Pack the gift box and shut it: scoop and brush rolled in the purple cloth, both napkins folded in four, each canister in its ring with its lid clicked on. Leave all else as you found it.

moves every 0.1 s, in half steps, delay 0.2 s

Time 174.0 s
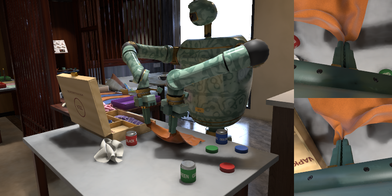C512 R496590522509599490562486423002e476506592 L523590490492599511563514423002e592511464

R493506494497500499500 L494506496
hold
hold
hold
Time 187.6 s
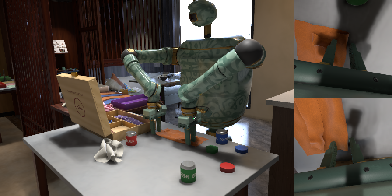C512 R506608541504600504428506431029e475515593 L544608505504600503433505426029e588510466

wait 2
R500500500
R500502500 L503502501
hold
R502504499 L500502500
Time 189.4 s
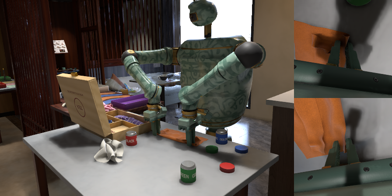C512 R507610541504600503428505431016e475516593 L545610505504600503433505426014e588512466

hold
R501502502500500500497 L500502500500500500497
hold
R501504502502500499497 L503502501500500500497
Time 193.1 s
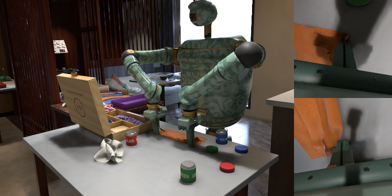C512 R507610541504600503428505430002e475516592 L545609505504600503433505426002e588512466

hold
hold
hold
hold
hold
hold
hold
hold
hold
L500504500
hold
L500502500
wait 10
L500504500
hold
hold
R501492502 L502492499498502501500
R503480505500498500500 L503480501498504501500
R506464508 L504462503498506501500
R511452510498500501500 L506452504498508501500
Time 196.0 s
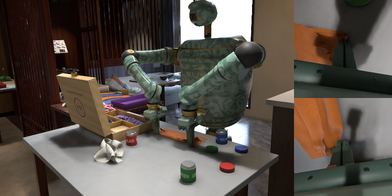C512 R507609541504600503428505430002e475516593 L545609504504600503432505427002e588512465

R514448511499502503500 L509448505
R516452515501504502500 L510450507500506500500
R517454517502504499500 L511452508500506500500
R519452517500506500500 L511452510500506500500
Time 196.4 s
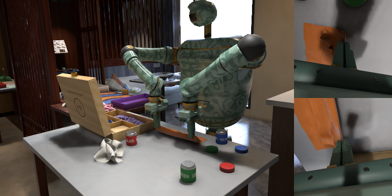C512 R509600543503600502428503430002e474509595 L546600505503600502429503430002e591505465

R519452517501506502500 L512452507500506500500
R519452517499506503500 L512454507499506503500
R519454517499506503500 L511454508497506504500
R517454517499506503500 L510452507496506502500
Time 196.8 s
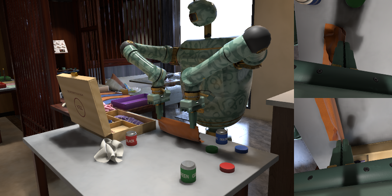C512 R512590546502600502426503433002e474503598 L548589507502600502426503433002e595499465

R512450512499504503500e507462510 L506450504498506501500
R507450506 L503450501
R503458501500502500500 L500458500
R497470499 L498470501
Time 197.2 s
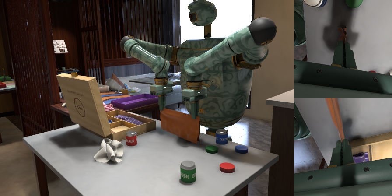C512 R516579549500600500423500436002e474495601 L550579508500600500423500437002e599492466

R497484499 L498484501
hold
hold
hold
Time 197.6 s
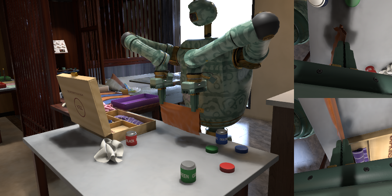C512 R516573549500600500422500437002e475492603 L550572508500600500422500437002e601488467

hold
hold
hold
hold
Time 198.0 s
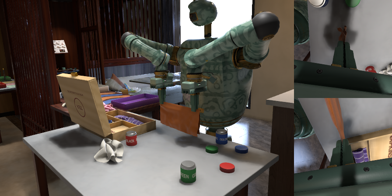C512 R516573549500600500422500437002e475491603 L550572508500600500422500437002e601488467

hold
hold
hold
R504508505 L504508503
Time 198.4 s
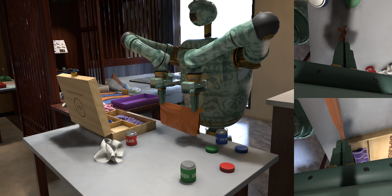C512 R516573549500600500422500437002e475492603 L550572508500600500422500437002e601489467

R507518506 L506516504
R507528506 L508528503
R504536503 L504536500
R493536494 L492538493
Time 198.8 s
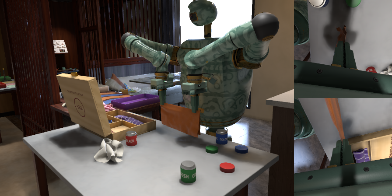C512 R516574549500600500422500437002e475493602 L550574508500600500422500437002e601489466

R482534484502500499500 L482534484
R475528479 L475528481502500499500e483512501
R472526478504500498500 L472524478503500496500
R472522478503500496500 L471522476503500496500
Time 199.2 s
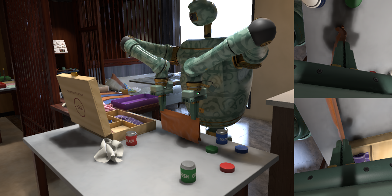C512 R516581549501600500422501437002e474498600 L549581507500600500423500437002e598494466

R472522478502500495500 L471522476503500496500
R472524478502500495500 L474524477505500496500
R475528479505500496500 L475526479505500496500
R477530480505500496500 L475530481505500496500
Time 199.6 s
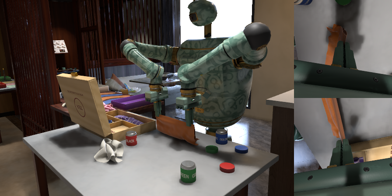C512 R510587544503600503423504437002e474502598 L543587502503600502423504437002e594497466

R478530482504500494500 L478530482504500494500
R476530482504500494500 L478530482504500494500
R479532483504500494500 L479532483504500494500
R482534484506502493500 L479534483504500494500
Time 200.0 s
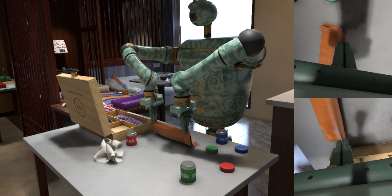C512 R504594539508599507423510437002e474508595 L537594497508599507423510437002e589503467

R482534484506500493500 L480534485506500495500
R482534484506500493500 L482534484506500495500
R482534484504500494500 L482532484504500494500
R483526488 L485526487
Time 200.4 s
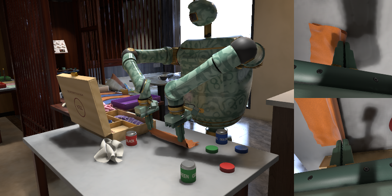C512 R499602535513598511424517438002e476515591 L533601494513599511424517438002e584509468

R487516491500500500500 L487516491
R495508494 L493508494
R499502498
hold
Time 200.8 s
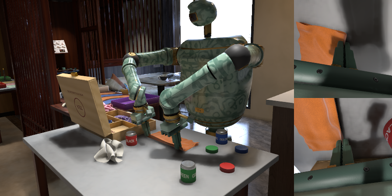C512 R496607533516598513424521438002e477520588 L529607491516598513424521438002e580514470

hold
hold
R499498498500500500510 L499498498502500499506
R496498497500500500515 L496498497502500499515
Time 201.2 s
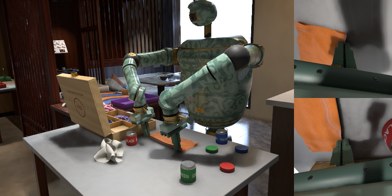C512 R495608532516598513424521438002e478520588 L529607491516598513424520438002e579515470

R493498494 L494496496
R492494493500500500508 L493494494500502500508
R491482491496498502500 L490482493497504504500
R489472490495494504500 L490472493494508507500
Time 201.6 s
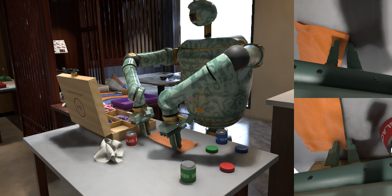C512 R494608531516598513424521438017e478520588 L528607490516598513424521438017e579515470

R492474493495484503500 L499474503493518510500
R499482494494474501504 L508484512493528510504
R505488496493468499500 L512492516492534511500
R505492497495468498500 L514494516492534511500
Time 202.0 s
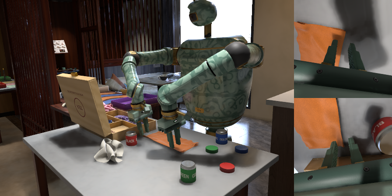C512 R492604529514598511428518433025e478518588 L526603489513599509419516443025e580511470

R506494499495468498500 L515494517493534510500
R506494499495468498500 L514494520493534510500
R505492497495468498500 L514494520493534508500
R505492497495470498503 L513496518493534508503
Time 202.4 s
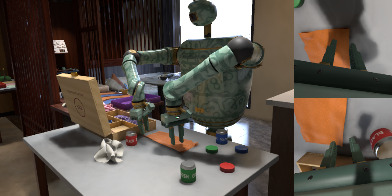C512 R493602528512599510446515417029e478516587 L529602492506600501407506465029e582507469

R505494497495470498500 L514496520493534510500
R505494497495468498500 L514494520493534510500e511498495
R507494497495466498500 L514496520493534508500e509498496
R509496496496466497500 L512498521492534506500e504496498
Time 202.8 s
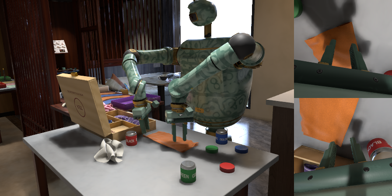C512 R494600528512599509467513407032e478515587 L532601496498600495401498490032e584504469

R509496496496466497500 L510496522490534507500
R511498495495466498500 L511498524489534505500
R513498494495466498500 L509498524489534505500
R514498493496466497500 L509498524490534502500
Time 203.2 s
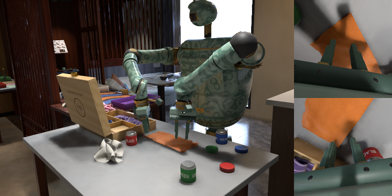C512 R495600527511599510489511401032e479515586 L534600500491599491401493513032e585503468

R515500491496466497500 L507500525488532503500
R515502491494464496500 L506500526488532503500
R515502491494464496500 L506500526487532501500
R517500490496464497500 L506500526487534501500
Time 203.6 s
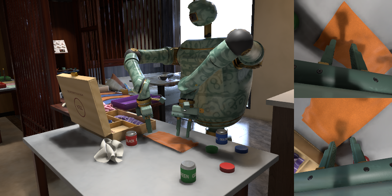C512 R498600525511599509518507402032e480514584 L536600506484598485409491541032e581501471

R521502488496464497500 L505500529488532503500
R524504485496466497500 L500502533488532503500
R529506477496470497500 L489504538489528501500
R536508472496474497500 L478508543491524500500
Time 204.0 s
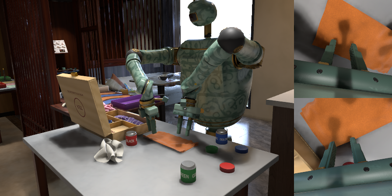C512 R502600523511599509544504410032e482515582 L536600512478596481422494562032e575499475

R539512471496482497500 L471510542493518499500
R539514471497488499500 L470512540496512500500
R531514477498494501500 L474514530498506501500
R522514485498498501500 L482514517
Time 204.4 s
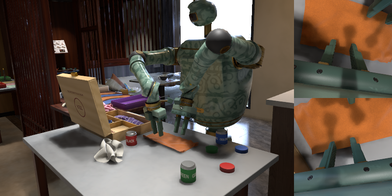C512 R509602517511599509561501420032e487518576 L532602520474594479435499576032e566500483

R513510494 L491508509
hold
hold
R500498500
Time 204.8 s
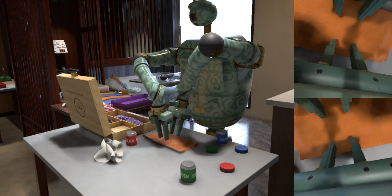C512 R514605513511599509563500422032e491520572 L528605525474594479437500577032e561502488

hold
R497504499 L503504501
R496510497 L507510501
R496514497 L507512501497500499500
